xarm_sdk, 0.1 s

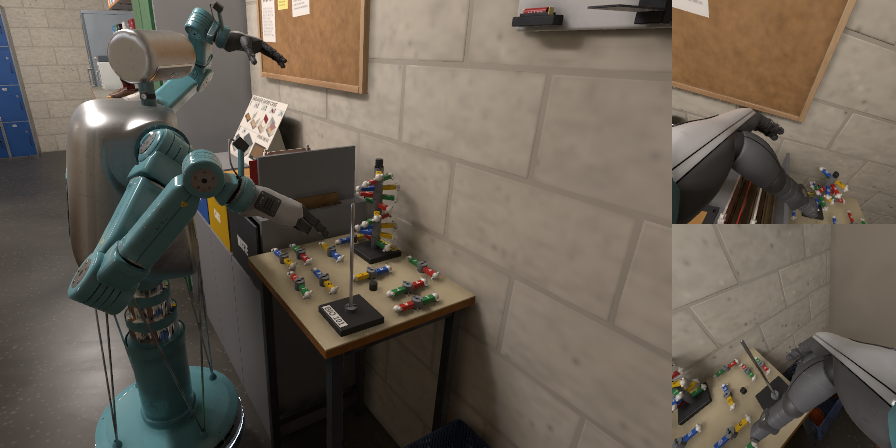R 271 -496 267, 60 50 -62, 52 -84 -18, 72, tips 15 -12 123, 15 105 124, 6 44 74. L 433 51 548, 31 -78 -55, -92 -39 4, 96, tips 15 12 123, 21 -106 124, 4 -106 125. Base. Camera -58 -1225 595, 45 80 -38, 87 -49 0
right.set_servo_cartesian([271.3, -495.8, 266.8, -164.2, -49.6, 19.5])
right.set_gripper_position(636)
right.move_thumb(15.1, -12.3, 123.0)
right.move_index(15.3, 105.4, 123.7)
right.move_middle(6.0, 43.6, 74.0)
left.set_servo_cartesian([432.8, 51.4, 548.2, 176.3, -56.7, -63.8])
left.set_gripper_position(850)
left.move_thumb(15.2, 11.9, 123.1)
left.move_index(21.2, -105.6, 124.2)
left.move_middle(4.1, -106.2, 125.3)
base.move(0.0, 0.0, 0.0)

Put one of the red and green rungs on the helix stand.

right.set_servo_cartesian([287.9, -474.2, 224.6, -167.6, -46.0, 31.9])
right.move_thumb(15.0, -12.0, 123.1)
right.move_index(15.2, 105.7, 124.2)
right.move_middle(6.0, 43.6, 73.9)
left.set_servo_cartesian([432.5, 51.4, 548.0, 176.3, -56.7, -63.8])
base.move(-0.2, -0.1, 0.0)
